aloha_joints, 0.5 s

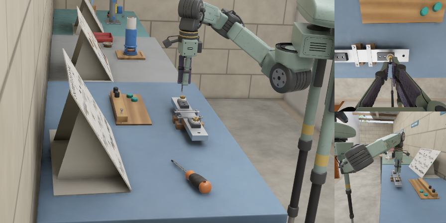R joints 53 107 -64 117 -62 104 59, 594 66 127, 0 0 -100, 22 -97 0, 8. Torso joints 582. Base. Camera 572 1896 681, 4 -94 -35, -100 -6 7
[0.927, 1.867, -1.114, 2.048, -1.088, 1.808, 1.025, 0.07, 0.582, 0.000, 0.000, 0.000]

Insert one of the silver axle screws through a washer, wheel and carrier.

[0.933, 1.861, -1.122, 2.066, -1.087, 1.805, 1.032, 0.00, 0.582, 0.000, 0.000, 0.000]
